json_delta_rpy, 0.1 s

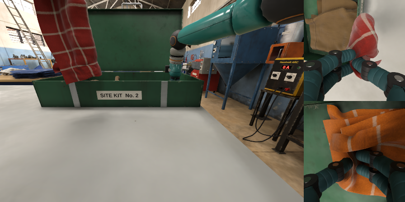R 744 -107 26, 27 1 -96, -96 0 -27, 4, tips 0 -11 145, 12 10 146, -12 10 146. L 511 225 362, 30 1 -95, -95 -1 -30, 0, tips 0 6 143, 12 -6 145, -12 -7 146. Base. Head 0 20. Camera 186 0 171, 94 0 -34, 0 -100 0

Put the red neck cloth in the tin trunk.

{"right": {"position": {"x": 1.0, "y": -0.7, "z": 0.0}, "grip": 0.14, "thumb": {"thumb_x": 0.0, "thumb_y": -4.3, "thumb_z": 0.6}, "index": {"index_x": 0.0, "index_y": 3.3, "index_z": 0.5}, "middle": {"middle_x": 0.0, "middle_y": 3.6, "middle_z": 0.9}}}
